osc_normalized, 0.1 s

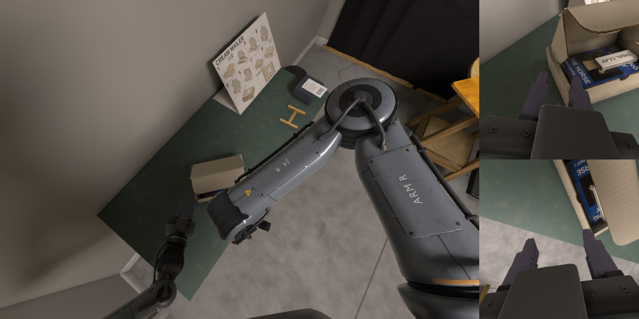R 300 14 221, 26 11 -96, 95 -19 24, 64. L 366 175 122, 93 -22 -29, -29 -93 -22, 32. Base. Head -8 68. Camera 216 -8 885, 37 -5 -93, -14 -99 0

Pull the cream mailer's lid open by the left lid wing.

[0.000, 0.000, 0.000, 0.000, 0.000, 0.000, -0.36, 0.006, -0.032, 0.000, -0.046, -0.060, 0.086, 0.32, 0.000, 0.000, 0.000, 0.000, 0.000]
